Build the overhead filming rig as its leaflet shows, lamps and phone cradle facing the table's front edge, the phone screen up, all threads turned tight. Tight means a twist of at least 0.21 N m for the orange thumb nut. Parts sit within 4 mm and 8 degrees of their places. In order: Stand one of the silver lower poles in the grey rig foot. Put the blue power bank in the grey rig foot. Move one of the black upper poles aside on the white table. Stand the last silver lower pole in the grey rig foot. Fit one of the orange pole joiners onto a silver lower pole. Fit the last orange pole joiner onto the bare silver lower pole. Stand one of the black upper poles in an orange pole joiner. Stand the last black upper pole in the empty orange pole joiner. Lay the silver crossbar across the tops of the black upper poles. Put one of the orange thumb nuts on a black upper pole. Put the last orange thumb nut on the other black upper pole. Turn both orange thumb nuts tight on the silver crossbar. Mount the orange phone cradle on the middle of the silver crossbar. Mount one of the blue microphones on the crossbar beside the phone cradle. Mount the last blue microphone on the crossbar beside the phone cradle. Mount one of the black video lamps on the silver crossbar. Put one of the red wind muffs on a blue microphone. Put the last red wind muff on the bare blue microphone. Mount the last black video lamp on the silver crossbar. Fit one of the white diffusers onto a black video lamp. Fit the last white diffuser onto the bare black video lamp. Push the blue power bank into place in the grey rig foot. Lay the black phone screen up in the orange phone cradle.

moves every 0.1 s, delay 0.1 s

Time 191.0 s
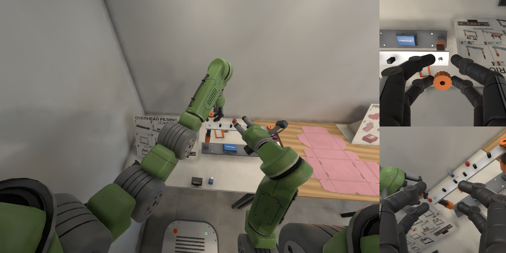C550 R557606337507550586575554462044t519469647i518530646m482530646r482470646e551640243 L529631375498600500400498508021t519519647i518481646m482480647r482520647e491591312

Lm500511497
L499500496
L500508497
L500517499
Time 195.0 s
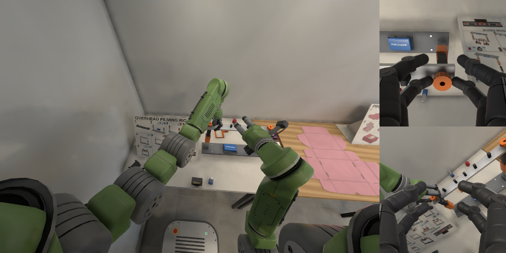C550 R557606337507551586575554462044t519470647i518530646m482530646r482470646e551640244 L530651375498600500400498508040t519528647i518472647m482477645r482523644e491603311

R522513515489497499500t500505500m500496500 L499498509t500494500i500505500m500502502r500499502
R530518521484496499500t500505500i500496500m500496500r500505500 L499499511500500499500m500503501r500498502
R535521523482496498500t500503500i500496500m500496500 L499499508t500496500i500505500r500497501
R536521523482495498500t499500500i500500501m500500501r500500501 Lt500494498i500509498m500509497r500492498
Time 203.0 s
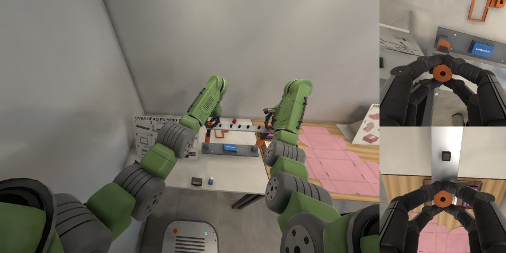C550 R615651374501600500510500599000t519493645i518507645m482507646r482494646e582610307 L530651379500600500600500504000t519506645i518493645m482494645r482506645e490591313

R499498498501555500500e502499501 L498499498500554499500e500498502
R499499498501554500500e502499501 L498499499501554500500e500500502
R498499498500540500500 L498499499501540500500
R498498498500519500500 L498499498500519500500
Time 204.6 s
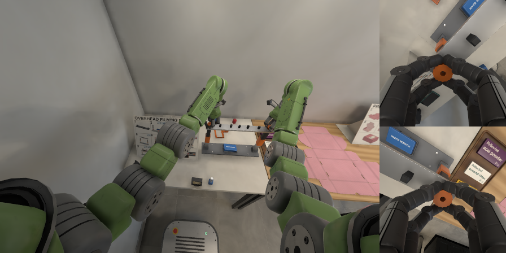C551 R614650373500600500588500547000t519493646i518508645m482507646r482494646e581611306 L530651379500600500559500419000t519507645i518492646m482494645r482507646e490591312

Rt500494500i500505500m500505499r500495499 Lt499507501i500495500m500494501r500505500
Rt499486501i500513501m500514500r500486500 Lt500514501i500487501m500486501r500514501
Rt499485501i500515501m500516501r500484501 Lt500515501i500485501m500484501r500515501
Rt500488501i500515501m500516501r500484501 Lt500513501i500487501m500484501r500515501
Rt500496500i500511501m500511501r500492501 Lt499509500i500494500m500493500r500510500
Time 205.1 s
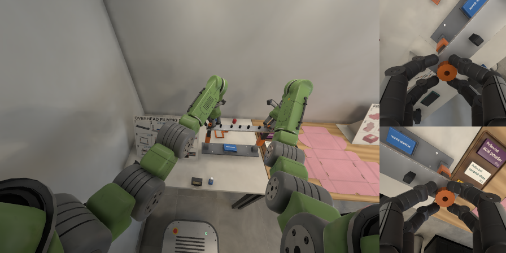C550 R614650373500600500588500547019t518481646i518517646m482517646r482484646e581611306 L530651379500600500559500419019t519518646i518483646m482484646r482517646e490591312

Ri500504500m500504500r500498500 Li500498500m500498500r500507500
R498499498500499500500i500499500m500499500 L498500498500499500500t499501500r500502500
R498499498500483500500i500497500m500497500 L498500498500482500500t500497500r500497500
R498499498500462500500r500501500 L498499498500461500500t500496500
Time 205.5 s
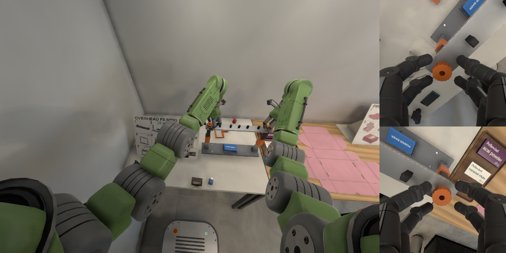C550 R614650373500600500586500550031t518477646i518525646m482525646r482477646e581611306 L530651379500600500562500422033t518526646i518477646m482477646r482527647e490592313

R499498498500450500500 L498499498500450500500
R499498497500448500500m500499500 L498499498500448500500r500498500
R499499497500447500500 L498499498500447500500
R498498498500447499500 L499499498500447500500
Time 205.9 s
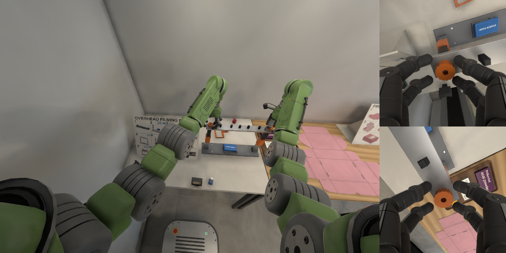C550 R614650373500600500531500595030t518477646i518523646m482523646r482477646e581610306 L530651379500600500599500483029t518523646i518477646m482477646r482523646e490595313

R498498498499448499500 L499499498500447500500
R499498498499448500500 L498499498500447500500
R499499498500448500500 L498499499500447500500
R498499498500448500500 L498499498500447500500
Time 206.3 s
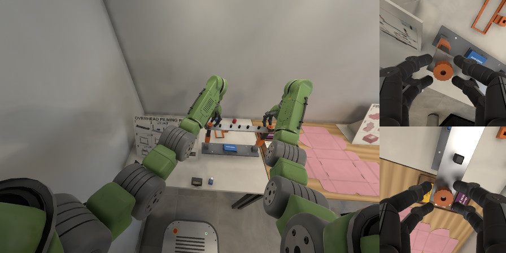C550 R614650373500600500455500589030t518477646i518523646m482523646r482477646e581609306 L530651379500600500581500559029t518523646i518477646m482477646r482523646e490598313

R498498499500447499500 L498499498500447500500
R498498498500447500500 L498499498500446500500
R499499498499448500500 L498499498500446500500
R499498498499448499500 L499499498500447500500
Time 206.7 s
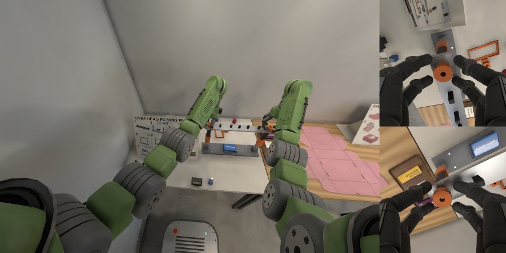C550 R614650373500600500405500531030t518477646i518523646m482523646r482477646e581606305 L530651379500600500514500599029t518523646i518477646m482477646r482523646e490601313

R498498499500447500500 L499499498500447500500
R498499498500448500500 L498499499500447500500
R499499498500448500500 L498499498500447500500
R498499498500447500500 L498499498500447500500
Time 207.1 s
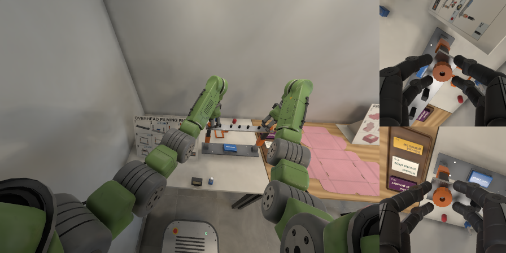C550 R614650373500600500411500455030t518477646i518523646m482523646r482478646e581604305 L530651379500600500439500579029t518523646i518477646m482477646r482523646e490602314

R499498498500447499500 L499499498500447499500
R499498498500448499500 L498499498500447499500
R498498499500448500500 L498499498500447500500
R498499499500448500500 L498499498500447500500
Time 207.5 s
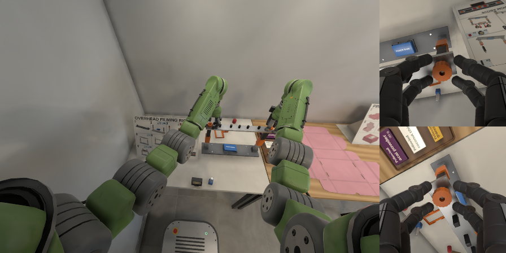C550 R614650373501600500469500405030t518477646i518523646m482523646r482478646e580601304 L530651379500600500401500512029t518523646i518477646m482477646r482523646e490604314

R499499498500448500500 L499499498500447500500
R499499498500448500500 L498499498500447500500
R499498498500447499500 L498498498500447499500
R498498498500447499500 L498499498500447499500
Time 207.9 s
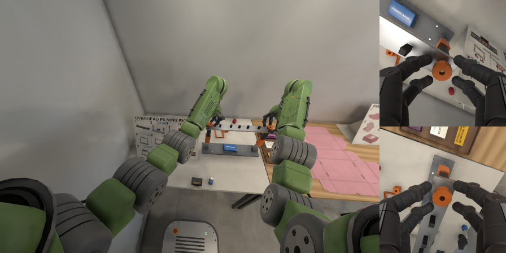C550 R614650373500600500545500411030t518477646i518523646m482523646r482478646e580597303 L530651379500600500421500438029t518523646i518477646m482477646r482523646e490604314

R498499498500448500500 L498498498500447500500
R499499499500449500500 L498499498499448500500
R499498499500465500500e501497503 L499499498500464500500e500496504
R499498498500486500500 L498499498500486500500
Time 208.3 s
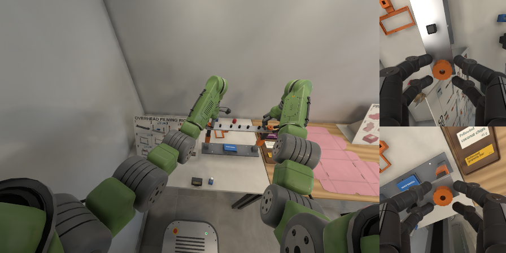C550 R614650373500600500591500459030t518477646i518523646m482523646r482478646e580594303 L530651379500600500479500402029t518523646i518477646m482477646r482523646e491604314

hold
Rt500501500i500499500m500499500r500501500 L498499498t500499500i500501500r500499500
Rt500504500i500495500m500495500r500504500 Lt500496500i500504500m500504500r500495500
Rt500504500
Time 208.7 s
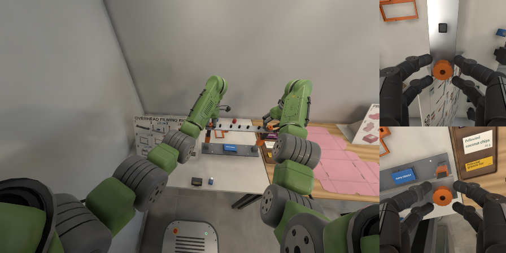C550 R614650373500600500596500471029t518478646i518523646m482522646r482478646e580595303 L530651379500600500491500400029t518522646i518478646m482477646r482522646e490604314

Rt500504500i500495500m500495500r500504500 Lt500496500i500504500r500495500
Rt500504500i500495500m500495500r500505500 Lt500496500i500504500m500504500r500495500
Rt500504500i500495500m500495500 Lt500496500i500504500m500504500r500495500
Rt500504500i500495500m500495500r500504500 Lt500496500i500504500r500495500
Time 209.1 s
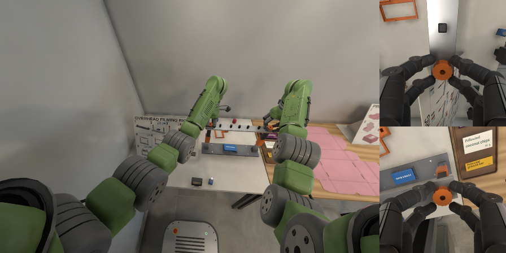C550 R614650373500600500596500470016t518484646i518516647m482516646r482484646e580595303 L530651379500600500491500400017t518516646i518483646m482483646r482516647e491604314

Rt500504500i500495500m500495500r500505500 Lt500496500i500504500m500504500r500495500
Rt500504500i500495500m500495500 Lt500496500i500504500m500504500r500495500
Rt500504500i500495500m500495500r500505500 Lt500496500i500504500r500495500
Rt500504500i500499500m500495500r500505500 Lt500496500i500505500m500504500r500495500
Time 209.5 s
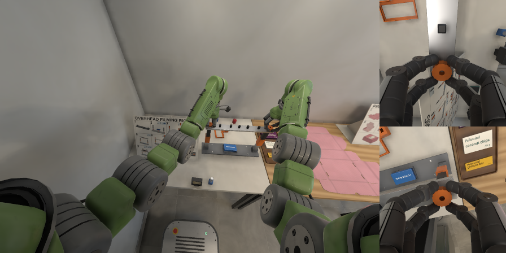C550 R614650373500600500596500470007t518488646i518512647m482510647r482488647e580595303 L530651379500600500491500400009t518512646i518487647m482487646r482510647e491604314

Rt500505500m500495500r500505500 Lt500501500i500505500m500504500r500495500
Rt500505500m500495500r500506500 Li500505500m500504500r500495500
Rt500505500r500506500 Li500506500m500505500
Rt500503499i500495498m500495498r500504498 Li500507499m500505500
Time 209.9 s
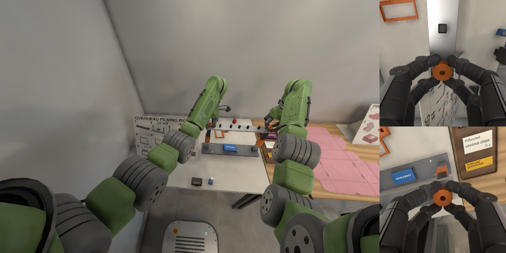C550 R614650373500600500596500470006t519491647i518513647m482508648r482492648e580595303 L530651379500600500491500400007t518513647i518490648m482490647r482507648e491604314

Rt500508496i500487495m500488494r500511495 Lm500505500
Rt500512494i500480492m500481491r500516491 Lt500499500i500504498m500502499r500495498
Rt500513494i500480492m500480490r500518491 Lt500494498i500510495m500508496r500488495
Lt500489496i500516492m500514493r500482491
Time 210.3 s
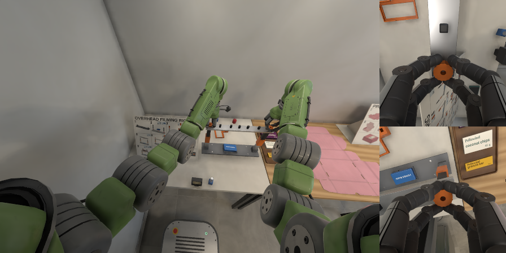C550 R614650373500600500596500471000t519494646i518507646m482505646r482495646e580595303 L530651379500600500491500400005t518513647i518492647m482492647r482507648e491604314

Ri500484493 Lt500488495i500519491m500516492r500480490
R498498499500502500500 L498499498500501500500
R498498499500518500500 L498498498501518500500m500514493
R498498498500540500500 L498498498501540499500
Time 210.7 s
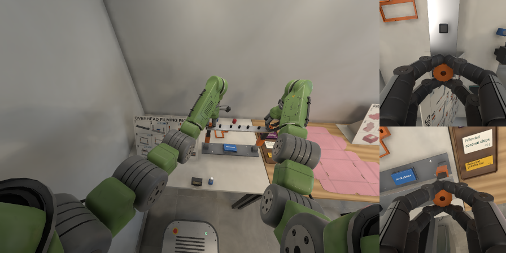C550 R614650373500600500592500460000t519494646i518507646m482504646r482496646e580596303 L530651379500600500481500402000t519509645i518495646m482495645r482505647e490604314

R498498498500552500500 L498498498500552500500
R499499498500554500500 L498498498500554500500
R499499498500554500500 L499498498500554500500
R498498498500554500500 L498498498500554500500
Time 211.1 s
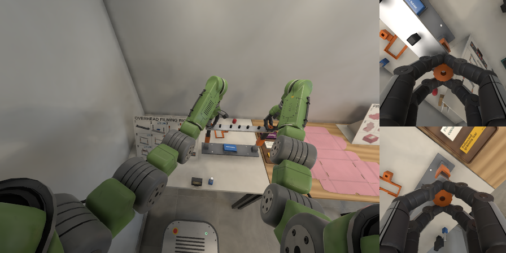C550 R614650373500600500537500407000t519494646i518507646m482504646r482496646e580599304 L530651379500600500417500444000t519509645i518495646m482495645r482505647e490604314

R498498498501555500500 L498498498500555500500
R498499498501555500500 L498499498501555500500
R498499498500555500500 L498498498501555500500
R498498498500554500500 L498498498500555500500
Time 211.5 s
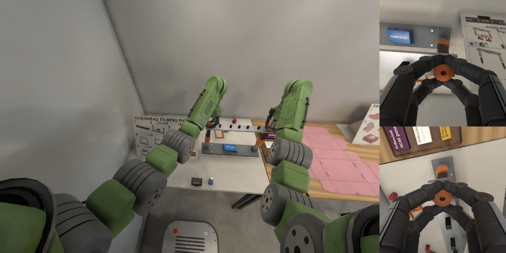C550 R614650373500600501467501406000t519494646i518507646m482504646r482496646e580603304 L530651379500600500401500512000t519509645i518495646m482495645r482505647e490603313

R499498498500554500500 L498499498500555500500
R499499499500554500500 L498499498500554500500
R499499498500555500500 L498498498500554500500
R498498498501555500500 L498498498500554500500
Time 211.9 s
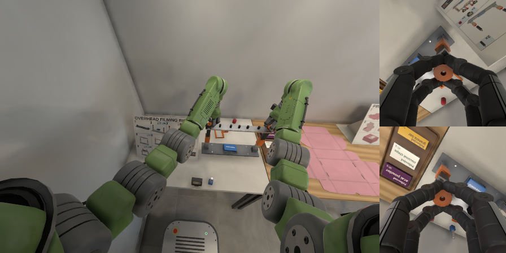C550 R614651373500600500405500469000t519494646i518507646m482504646r482496646e581606305 L530651379500600500449500586000t519509645i518495646m482495645r482505647e490601313

R498498498501554500500 L498499498501555500500
R498499498501554500500e501501503 L498499498500555500500e500498501
R498499498500554500500 L498499498500554500500
R498499498500555500500 L498498498500554500500
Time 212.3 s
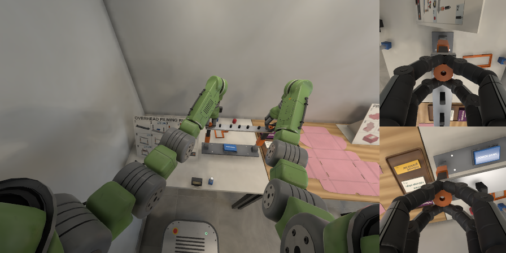C550 R614650373501600500412501547000t519494646i518507646m482504646r482496646e581607305 L530651379500600500528500596000t519509645i518495646m482495645r482505647e490600313

R499499498501555500500 L499499498500555500500
R499499498501554500500 L499499498501555500500
R499499498501555500500 L498498498501555500500
R498499498500555500500 L498498498500554500500
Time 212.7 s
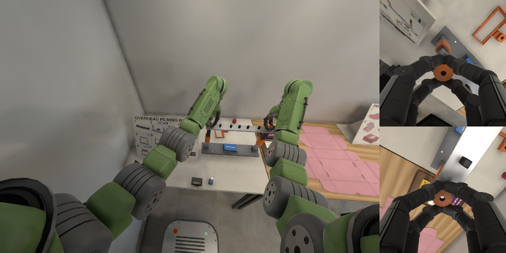C550 R614650373501600500474500597000t519494646i518507646m482504646r482496646e581609306 L530651379500600500589500545000t519509645i518495646m482495645r482505647e490598313

R498499498500554500500 L498499498500554500500
R498499498501554500500 L498499499500555499500
R498499498501554500500 L499499498500555499500
R499499498500555500500 L498498498501554500500
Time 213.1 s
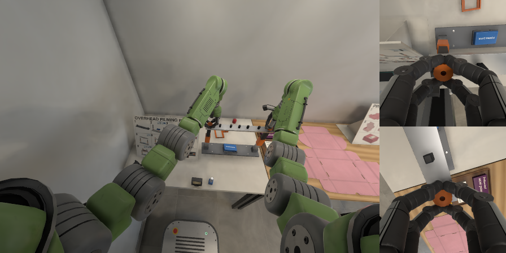C550 R614650373500600500544500590000t519494646i518507646m482504646r482496646e581610306 L530651379500600500597500476000t519509645i518495646m482495645r482505647e490595313

R499499498500555500500 L499498498501554500500
R499498498501553500500 L499499499500553500500
R498499498501536500500 L499498499500536500500
R498499498500515500500 L498498498500515500500
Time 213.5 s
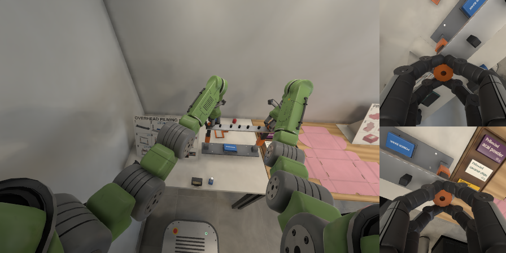C550 R614650373500600501595500530000t519494646i518507646m482504646r482496646e582611306 L530651379500600500550500413000t519509645i518495646m482495645r482505647e490591313

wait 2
Rm500484492r500515493
Rt499506496i500490494m500490494r500509495 Lt500496497i500511494m500508495r500488493
Rt499495499i500503498m500504498r500496499 Lt500505500i500497498m500496499r500503498
Rt499486500i500513500m500516500r500484500 Lt500512501i500485500m500485501r500515500
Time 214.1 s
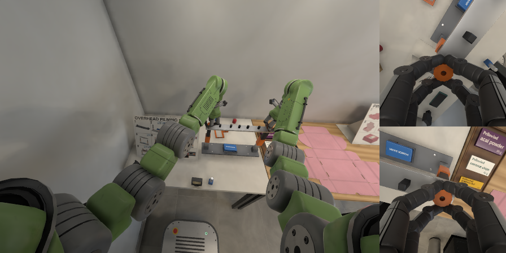C550 R614650373500600500596500528000t519493646i518508645m482505646r482494645e582611307 L530651379500600500548500412000t519510645i518494646m482494645r482506646e490591313

Rt499484501i500516501m500518501r500482501 Lt500513502i500482501m500482502r500518500
Rt499485501i500517502m500519502r500481502 Lt500512502i500482501m500482502r500518501
Rt500494500i500513501m500515501r500491501 Lt500505501i500491501m500491501r500509501
Rt500499500i500509501m500510500r500498500 Lt500501500i500498500m500498500r500503500
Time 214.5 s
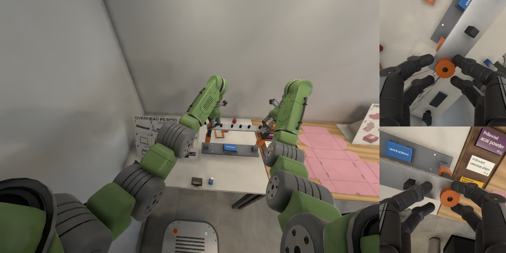C550 R614650373500600500596500528032t518476646i518524646m482524647r482476646e582611307 L530651379500600500548500412031t519524647i518476646m482476647r482524647e490591313

R499498498500499500500i500502500m500502500r500501500 L499500498500499500500r500499500
R499498498500482500500i500497500m500496500 L499500498500482500500
R499498498500460499500t500501500i500495500r500501500 L498499498500460500500
R498498497500448499500m500496500 L498499498500448500500
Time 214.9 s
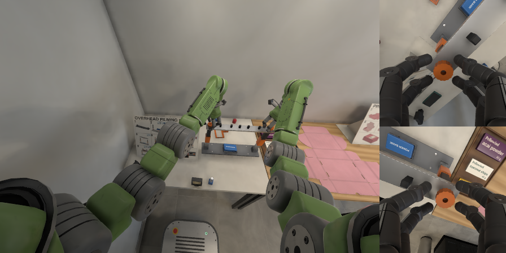C550 R614650373501600500584499554032t518477646i518525646m482525647r482477646e581611306 L530651379500600500571500429030t519523646i518477647m482477647r482523647e490592313

R497498497500446500500 L498499498500446500500
R498498498499446500500 L498499498500446500500
R499499498499446500500 L498499498500446500500
R499499498500445500500 L498499498500446500500
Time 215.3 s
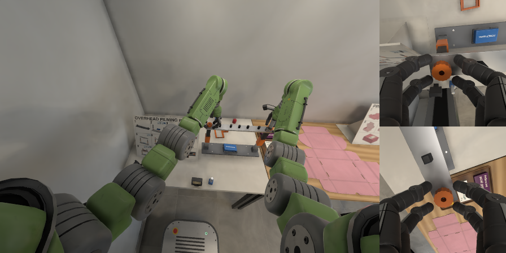C550 R614650373500600500519500598029t518478646i518523646m482523646r482477646e581610306 L530651379500600500600500502030t519523646i518477646m482477647r482523647e490596313

R499499498500445500500 L499500498500445500500
R498498498500446500500 L499499498500445500500
R498498498500446500500 L498499498500446500500
R498499498499446500500 L498499499500446500500
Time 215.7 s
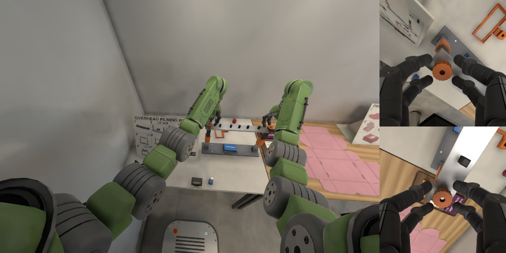C550 R614650373500600500442500581029t518478646i518523646m482523646r482477646e581609305 L530651379500600500567500574030t519523646i518477646m482477647r482523647e490599313

R499498498500446499500 L498499498500446500500
R499498499500446499500 L498499498500446500500
R499499498500445500500 L499499498500445500500
R498498498500445500500 L499498498500445500500
